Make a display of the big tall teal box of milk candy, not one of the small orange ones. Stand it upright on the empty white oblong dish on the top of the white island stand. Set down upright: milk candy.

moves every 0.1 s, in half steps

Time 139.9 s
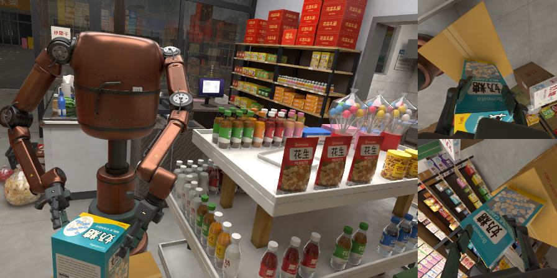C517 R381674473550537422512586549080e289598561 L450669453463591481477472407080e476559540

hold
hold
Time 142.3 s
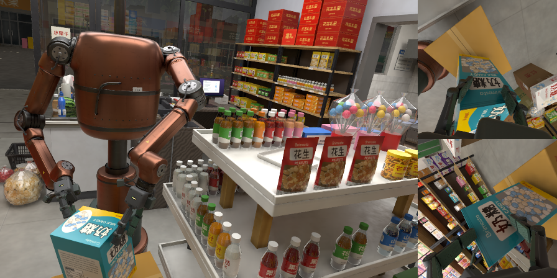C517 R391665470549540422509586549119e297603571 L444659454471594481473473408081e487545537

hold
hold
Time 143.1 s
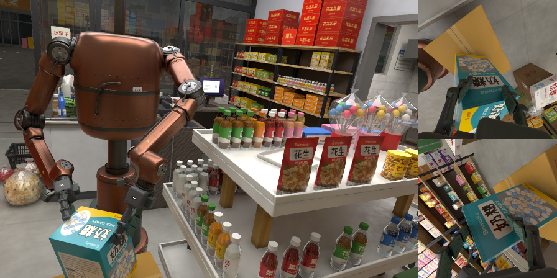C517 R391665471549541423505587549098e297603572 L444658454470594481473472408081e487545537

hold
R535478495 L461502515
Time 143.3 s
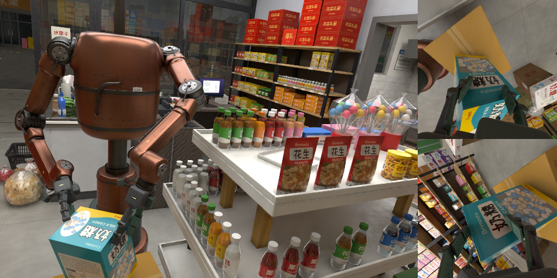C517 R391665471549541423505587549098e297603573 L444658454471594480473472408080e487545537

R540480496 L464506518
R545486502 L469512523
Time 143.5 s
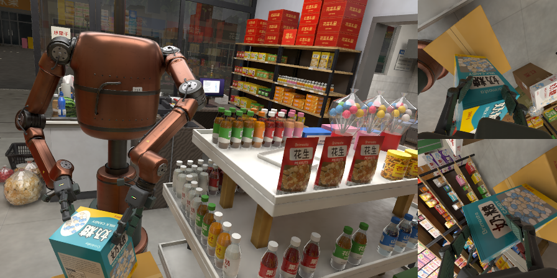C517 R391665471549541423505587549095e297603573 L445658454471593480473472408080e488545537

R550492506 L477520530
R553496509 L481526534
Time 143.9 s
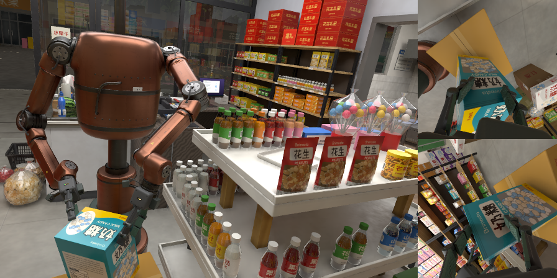C517 R394666474549539422503589546088e298604573 L448661458470593480473472408079e491546539

R551512513 L480534536
R550516512 L478532532
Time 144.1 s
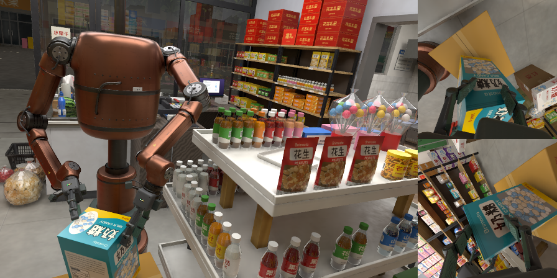C517 R396666476549537421502590544088e299604573 L450664460471593480473472408078e492547541

R547518509 L475530532
R541520506512504479490 L471524525e502514507
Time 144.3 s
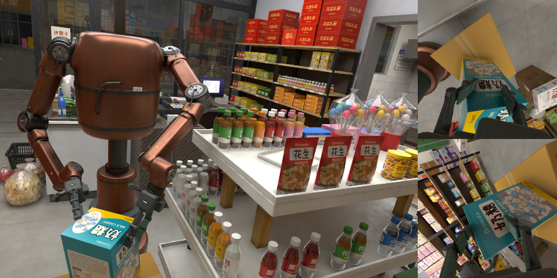C517 R397667477549535420503591542087e300604572 L452666462470593480474472408078e494549542

R538518501 L464520521
R534520496 L459516514
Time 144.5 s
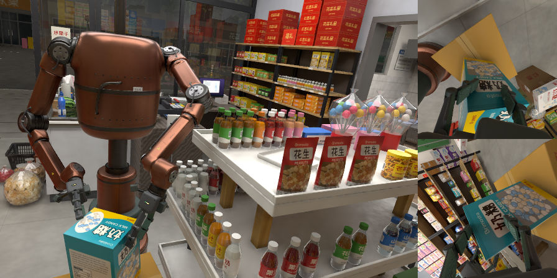C517 R398668478549535420503591542086e300605572 L453668464470593480474472408077e494549542

R531520494 L456514511
hold
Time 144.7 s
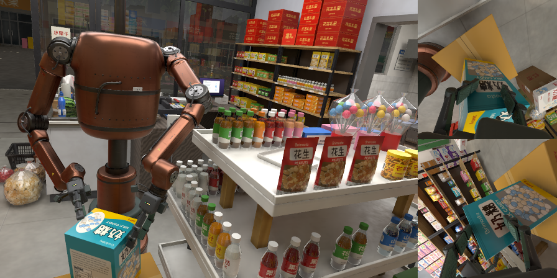C517 R399668479549535420503591542086e300605571 L454668464471593480474472408077e494549542

hold
hold
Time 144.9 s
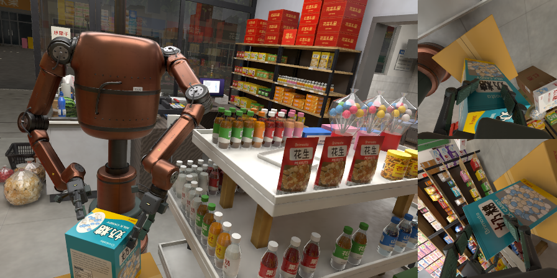C517 R399668479549535420503591542086e300605571 L454669464471593480474472407077e494549542

hold
R528518497514506480526 L451508511502496513500
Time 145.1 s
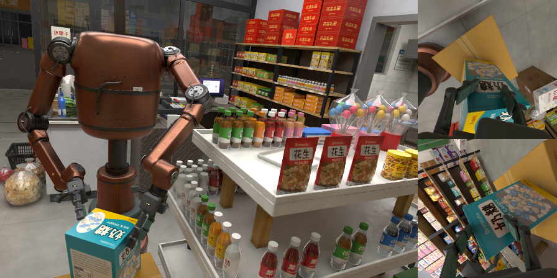C517 R399668479549535420503591542087e300605571 L454669464471594480474472407078e494549542

R531520499511506480500 L454512517499496513500
R533518506507504484500 L458514518495496514500
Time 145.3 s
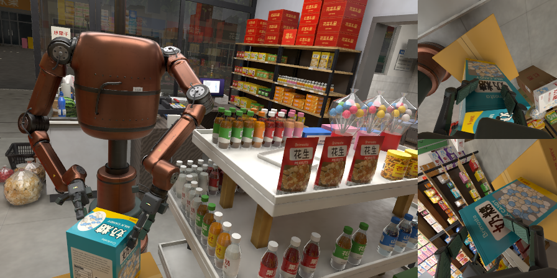C517 R400671479549535420506590543112e302605570 L454670465470593480474471408078e495549543

R530508512501502490500 L462512519492496514500
R524498518497500492500 L471508522492496514500
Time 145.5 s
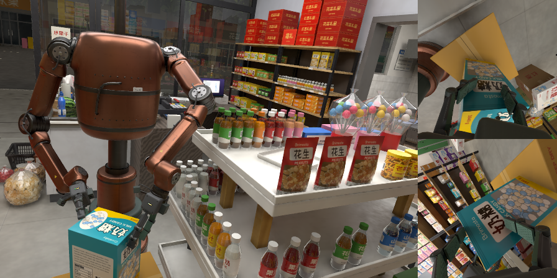C517 R401672480548534419506591542115e303605570 L454670467468592477474468409078e497549544

R519496518497500492500 L476506522495496514500
R516496515500500492500 L485506516496496513500
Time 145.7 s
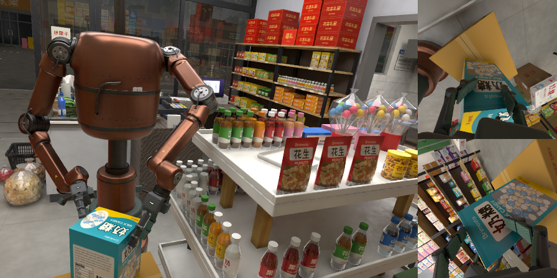C517 R400671482549532419506591540112e302605570 L455671468466591475475466409078e500550546

R512492514 L493506510
R505488513 L502502507
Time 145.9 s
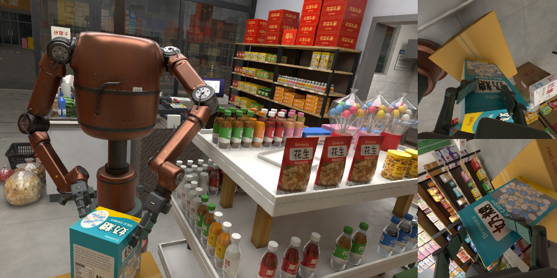C517 R401671482549532419507591540110e302605571 L455671468465590474476465410077e501550547

R496486513 L511498503
R480484512 L517496500
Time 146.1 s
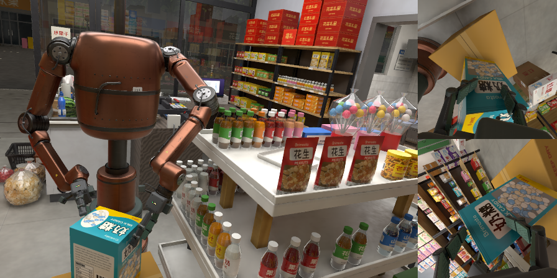C517 R400670484549532419508591541111e301605572 L456671469464589474477464409078e502551548

R468484513 L521494495
R461486512 L520492494
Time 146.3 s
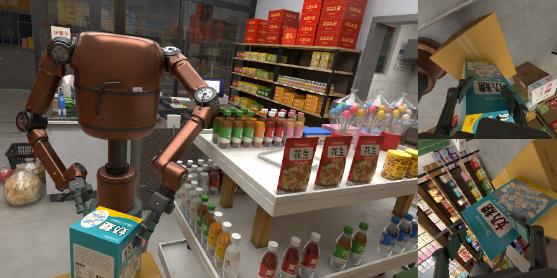C517 R397668485549532419509591541112e298604573 L458670468463589474478464409080e503551549

R465486511499500499500 L515494495
R473492508 L511494497
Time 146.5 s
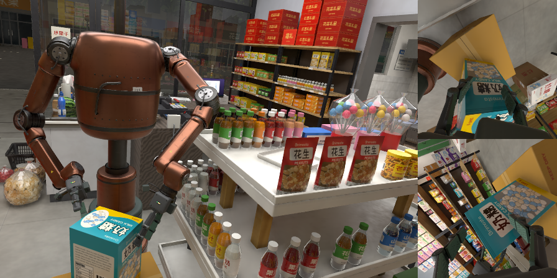C517 R394667486550531419509591541112e295602573 L459670468463589474478464409080e503551549

R483494506 L507498498
hold
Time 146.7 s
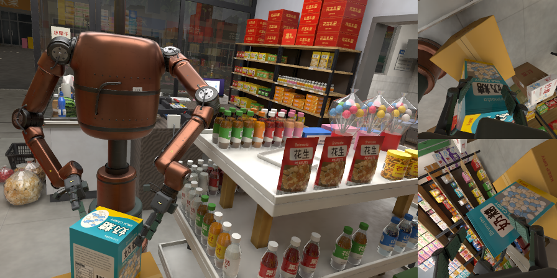C517 R392667486550531419509591541112e293601573 L460669468463589474478464409080e504551550

hold
L500500500
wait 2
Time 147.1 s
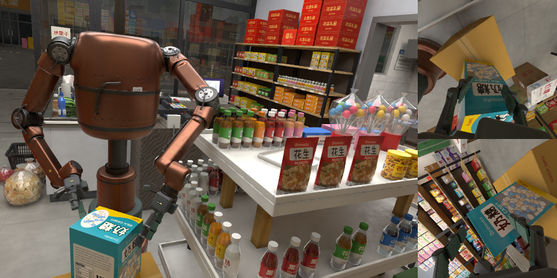C517 R392667486550531419509591540112e293601574 L460669467463589474478464409080e504551550

Le498494496
Le493480485
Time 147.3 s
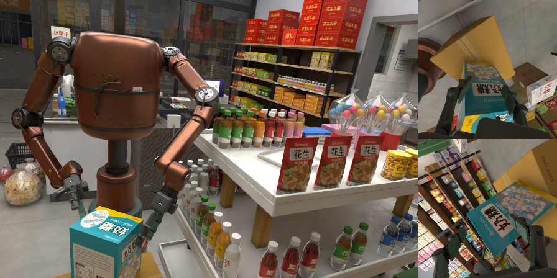C517 R392667486550531419509591540112e293601574 L460670467463589474478464409080e504551550

Le484468473
Le478462468
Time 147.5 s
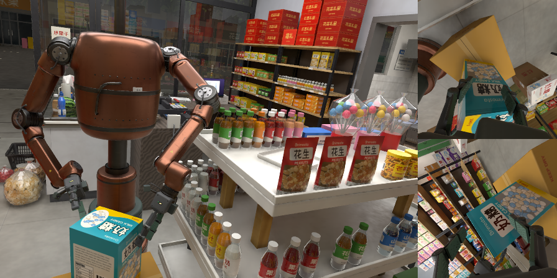C517 R392667486550531419509591540112e293601574 L460670468463589474478464409080e502549547

Le475464468
Le474468469
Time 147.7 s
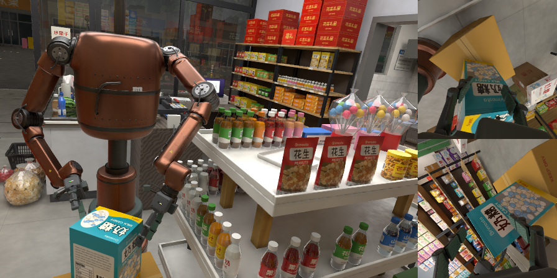C517 R392667486550531419509591540112e293601574 L460670468463589474478464409080e500545545

Le474472472
Le478478479
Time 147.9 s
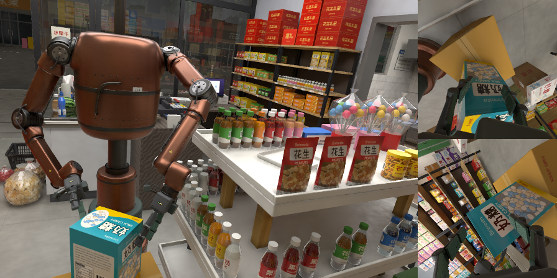C517 R392667486550531419509591540112e293601574 L460670467463589473478464409080e498543542

hold
hold
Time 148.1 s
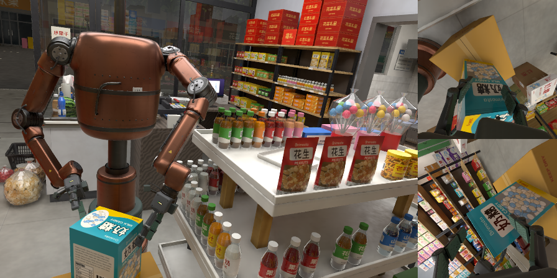C517 R392667486550531419509591540112e293601574 L460669467463589474478464409080e497541541

hold
R500500500500500500460
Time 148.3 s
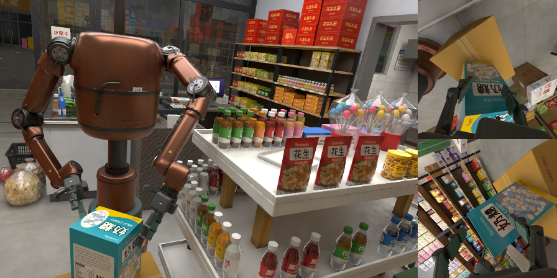C517 R392667486550531419509591540112e293601574 L460670467463589474478464409080e496541541

R499500499501500499460 L498496496501502501500
R496502499501500499460 L497494489503506503500
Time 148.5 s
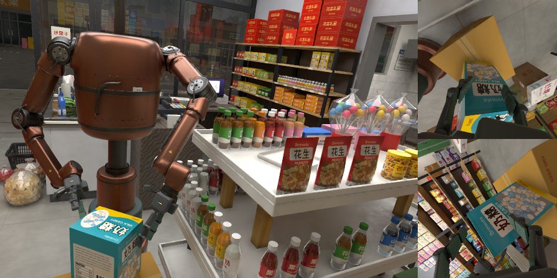C517 R392667486550531419509591541107e293601574 L460669467463589474478464409080e497542541

R494504500503500497460 L497492480504508504500
R494506500503502494460 L495490479506510506500
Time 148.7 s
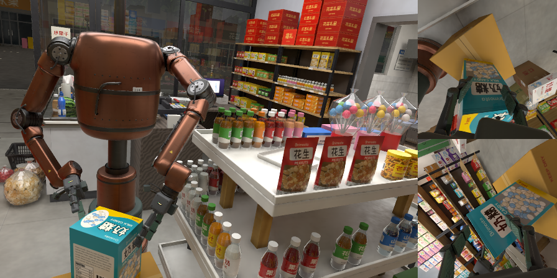C517 R392667486550531419510591541090e292601573 L460669466461589476476465409080e496544542

R496504502503502494460 L495490479506510506500
R496504502501500496460 L495492485504508504500
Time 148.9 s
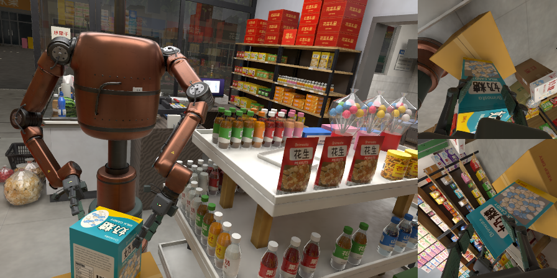C517 R391668486550531419512590542072e292601572 L459668464459589479474467410080e495547542

R497502500501500499460 L497494489503506503500
R497502500501500499460 L498496493501504501500
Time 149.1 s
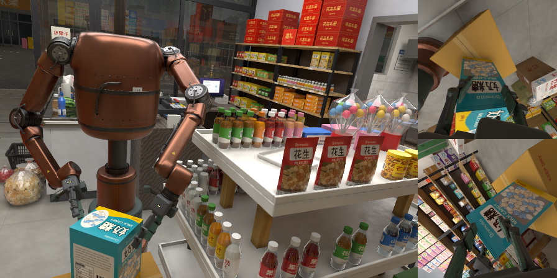C517 R391668486550531419513590542054e292601572 L459667462458589481472467410080e493549542

R500500500501500499460 L498498496501502501500
R499500501500500500460
